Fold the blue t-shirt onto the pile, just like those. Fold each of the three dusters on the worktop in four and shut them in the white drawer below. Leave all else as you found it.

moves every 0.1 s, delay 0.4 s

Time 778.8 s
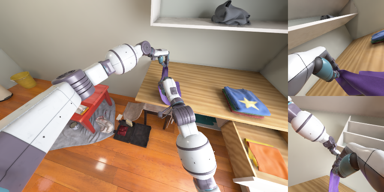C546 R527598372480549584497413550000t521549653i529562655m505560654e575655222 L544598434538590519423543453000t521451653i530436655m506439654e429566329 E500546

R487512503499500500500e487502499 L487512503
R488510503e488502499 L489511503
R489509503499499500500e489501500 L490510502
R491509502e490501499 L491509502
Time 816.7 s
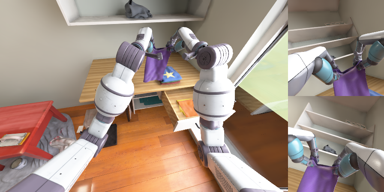C546 R537548393460560569498424564000t521547654i529564655m506560654e579632282 L512548392535560572503576436000t520457653i529439654m506442653e431627292 E500546

B502477455
B502484467
B501491480
hold
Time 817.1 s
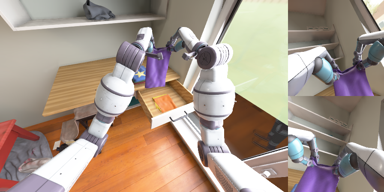C546 R537548393460560570498423564000t521547654i529564655m506560654e579632282 L512548392534560572503576436000t520457653i529439654m506442653e432627292 E500546

hold
hold
hold
hold
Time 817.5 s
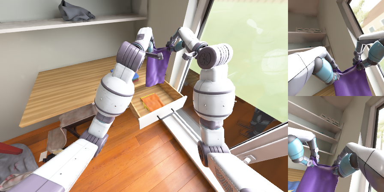C546 R537548393460560569498423564000t521547654i529564655m506560654e582632280 L512548392534560573503576436000t520457653i529439654m506442653e435627294 E500546

hold
hold
hold
hold
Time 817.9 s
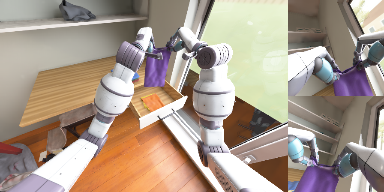C546 R537548393460560570498423564000t521547654i529564655m506560654e583632280 L512548392535560572503577436000t520457653i529439654m506442653e436627294 E500546

hold
R502502499500499500500 L502502498500499500500e498499500
R502504499499497500500 L503504495499497500500e497499501
R503506499499496500500 L504506494499496500500e496499501
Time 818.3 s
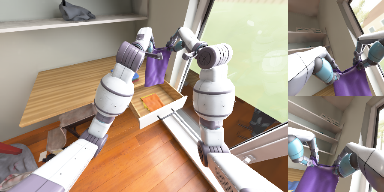C546 R537548393460560570498423564000t521547654i529564655m506560654e583632280 L512548392535560572503577436000t520457653i529439654m506442653e436627294 E500546

R504506499499496500500 L504507494499496500500e497499501
R504508498499496500500 L504508494498496500500e497499501
R503508498498495500500 L504508493498496500500e498498501
R503509498498495500500 L505509493498495500500e498499501
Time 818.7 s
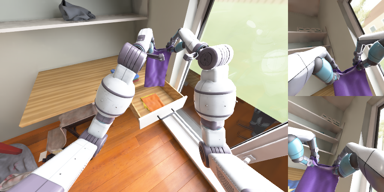C546 R538549393458560568496424565000t521547654i529564655m506560654e585632280 L513549390533560573505576435000t520457653i529439654m506442653e435627294 E500546

R504510499498495500500 L505510493498495500500e498499501
R504512499498494500500 L505511493498495500500e495497503
R504512498498494500500 L505511492498494500500t503486496i500510496e490493506
R504513498498494499500 L505513492498494500500e488491507
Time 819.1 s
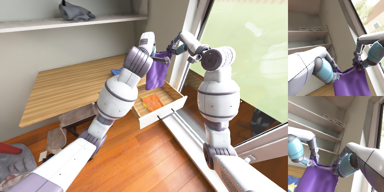C546 R539552392454562564492425566000t521547654i529564655m506560654e589632277 L514552388529561573509575434000t520457653i529439654m506442653e434626294 E500546

R504514498498494499500 L505513493498494500500t503483495i500512495m500504498e489490508
R504515498498494500500 L505515493498494500500t503480493i499514494m500505497e490490508
R504516498498494500500 L505516493498494500500t503477492i499516493m501506497e493491508
R504517498498493500500 L505517493497494500500t504475490i498517492m501507496e500497503
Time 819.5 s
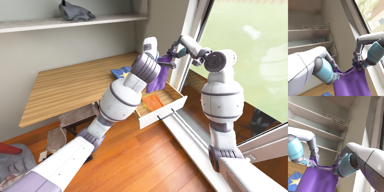C546 R540557391450563559486427567000t521547654i529564655m506560654e594632275 L516557385523563574515573433000t520457653i529440654m506441653e432625295 E500546

R503517498498493500500 L505517493497494500500t505472489i500520491e509504498
R503518498498494500500 L505518493497495500500t504478492i500515493m500506497e512508494
R503520498497495499500 L504520493497495499500t502485496i498510496m501503499e511510492
R502522497497496499500 L504522494497496499500t502488496i497508496m501502499e509510491
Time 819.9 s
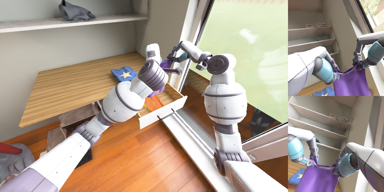C546 R541564390446566552480429567000t521547654i529564655m506560654e599631271 L517564382517565574521572433000t520456653i528439654m506442653e427621298 E500546

R502524497496497499500 L504524493496496499500i496508497e508511490
R502526497496497499500 L504526494496497499500e506511489
R503526497497497498500 L504526494497497499500e505511488
R502526497497497498500 L503527495497497499500e505511488
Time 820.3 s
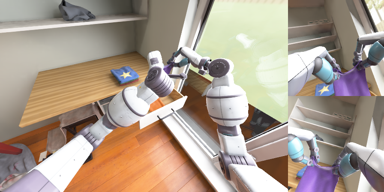C546 R542572388442568546473431568000t521547654i529564655m506560654e603632268 L519572379512567573527568432000t521456653i532440654m506442654e431624296 E500546

R501525499496497498500 L502525496497497498500e505510489
R500524501496497499500 L501523499497497499500e502508490
R498522503497498499500 L499522503497498499500e500506491
R495520509498499499500 L495520509497499499500e495504493
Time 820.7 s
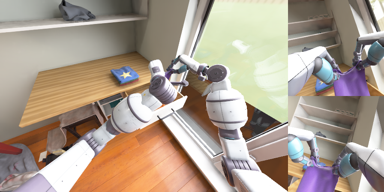C546 R543583387442571540469435570000t521547654i529564655m506560654e605633263 L520583376510571570531565430000t520457653i531440654m506441654e433629291 E500546

R491519514498500498500 L491520514498500499500e491503495
R488517520 L488518520498500499500e488501497
R487517523498500499500 L487518523e488500498
R487517524498500499500 L487516524499500499500t502486496i499509496m500503498e489499499
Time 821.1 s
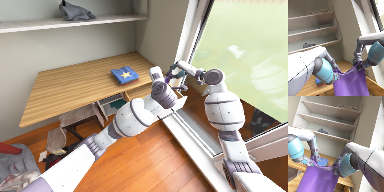C546 R543593387441573535466439571000t521548654i529564655m506560654e606634261 L520592376509574567534561429000t520457653i531440654m506441654e434632287 E500546

R488517523 L487516523499500499500t503483495i498511495m500504498e489499499
R488517521499501499500 L487516521499500499500t503480493i498513494m500505497
R488516519 L489516519499500499500t503478492i498516493m501506497
R489516518499500499500 L490517518t504475491i499518492m501507496e499505493
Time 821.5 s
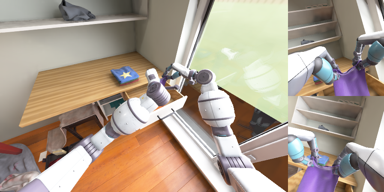C546 R539600396442575532465441573000t521548654i529564655m506560654e602634265 L516600385510575565535559427000t520457653i531440654m506441654e430633286 E500546

R490516518 L490516518t505476492i501517493e500505493
R491515518 L490516517499500500500t504481493i501514494m500505497
R490516517 L490515517t504478492i499516493m500506497
R491514517499500500500 L490514517500500499500t503484495i500512495m500504498
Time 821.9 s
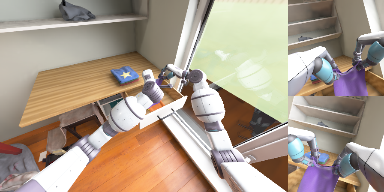C546 R534607404443576531464443574000t521548654i529564655m506560654e596633270 L511607393511576564536557426000t519456653i527439654m506441653e427633285 E500546

R490514516 L491514516500500499500t502488497i497508497m501503499
R491513516 L491514515t502486496i497509496
R491513516500500499500 L491513515t503488496i499509496e495497502
R492512515 L491512515499499500500e495496503
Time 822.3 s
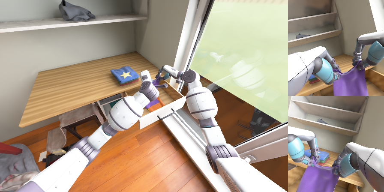C546 R530613412443577530464444574000t521548654i529564655m506560654e592633275 L507613401510577563536556425000t521456653i533441654m505441653e426634284 E500546

R491512514 L492511514
R492511513 L493512513
R493510513499500499500 L493511512500500499500
R494509512 L493509511
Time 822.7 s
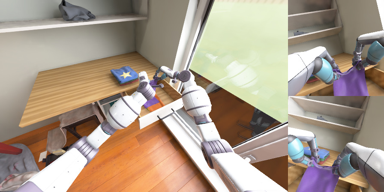C546 R526619419443577529463445575000t521548654i529564655m506560654e587631280 L503619408511577563536556425000t520456653i530439654m506441654e424633283 E500546

R494508510 L494508510
R496505506 L496505506
hold
hold
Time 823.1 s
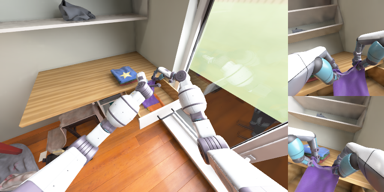C546 R523624424444578528462446575000t521548654i529564655m506560654e584629284 L500623413511578562537555425000t520456653i529439654m506441654e423632284 E500546

hold
hold
hold
R500504500 L500504500499500500500
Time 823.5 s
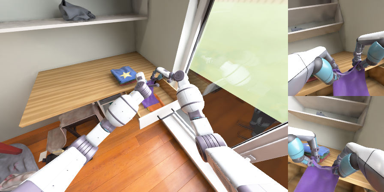C546 R522625427444578528462446575000t521548654i529564655m506560654e582628286 L499625415511578562537555425000t520456653i529439654m506441654e423632284 E500546

R499507499499500500500 L499507499
R498509499 L498510499499500499500
R498509499499500499500 L498510499498500499500e497501498
R498510498498500499500 L498511499e497500499
R498511498498500499500 L498510498498500499500
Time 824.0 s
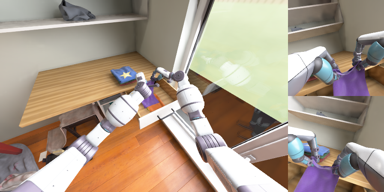C546 R522626426444578528462446575000t521548654i529564655m506560654e582629286 L499626415511578562537554425000t520456653i529439654m506441654e423632284 E500546

R498511498498500499500 L498511498498500499500
R497511498498500499500 L498510498498500499500
R497511497497500498500 L498511497497500499500
R498511496496501498500 L498511496496501498500
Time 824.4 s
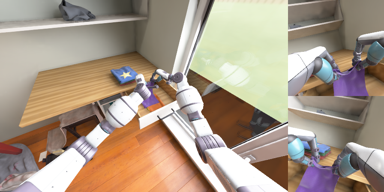C546 R521630426445579526462448576000t521548654i529564655m506560654e581629285 L498631414512579560538552424000t520456653i529439654m506441654e422633283 E500546

R499511495496501498500 L499511495496501498500
R500511493496501498500 L499511494496501498500
R501511492495501497500 L500511493495500498500e496501497
R501510492495501497500 L500510493495500497500
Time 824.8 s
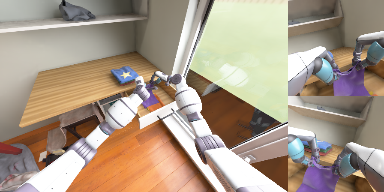C546 R520635425446581524461451578000t521548654i529564655m506560654e581630284 L497635413513581557539548422000t520456653i529439654m506441654e422634282 E500546

R501509492495500497500 L501509493495501497500
R501509492495500498500 L501509492495501498500
R502508492495500498500 L501508492495500498500
R502508491495500497500 L502508491495500498500
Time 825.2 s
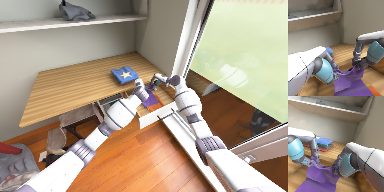C546 R520640422449584519461458582000t521548654i529564655m506560654e581631283 L497640410516584551539542418000t520456653i529439654m506441654e421635280 E500546

R503507491495500497500 L502507491495500498500
R503507491495500497500 L503507490495500497500
R503507491495499498500 L504507491495500497500
R503507491495499498500 L504508491495500498500
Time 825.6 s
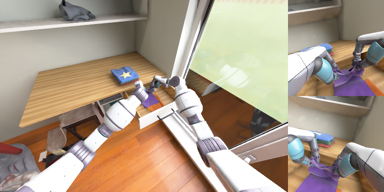C546 R521644418452587513460465585000t521548654i529564655m506560654e583631282 L498644407520587545540535415000t520456653i529439654m506441654e421636279 E500546

R503508491495500498500 L503508491495500498500
R503509491495500498500 L503509491495500498500e499501498
R503509492496500498500 L503509492496500498500
R503509492496500498500 L503509493496500498500
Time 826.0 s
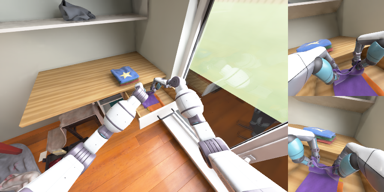C546 R522647414455589507458472587000t521548654i529564655m506560654e585631281 L499647403523589539541527413000t520456653i529439654m506441654e421637277 E500546

R503510492496500498500 L503510492496500498500
R503510493496500498500 L503510493496500499500
R502510494497500498500 L503510493497500499500
R502509494497500498500 L503509494497500498500
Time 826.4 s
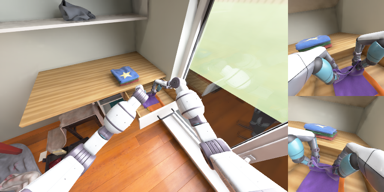C546 R523650410458591502458479588000t521548654i529564655m506560654e586631280 L501651399526591534542521412000t520456653i529439654m506441654e421638276 E500546

R503509493497500499500 L502508494497500498500
R503508494497500499500 L502507494497500499500
R503508495497500499500 L502508494498500499500
R502506496498500499500 L503507495498500499500
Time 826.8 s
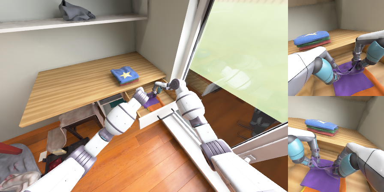C546 R525655407460592497458484589000t521548654i529564655m506560654e587632279 L502655396527592529542516411000t520456653i529439654m506441654e422639274 E500546

L501505497
R500501499
hold
hold
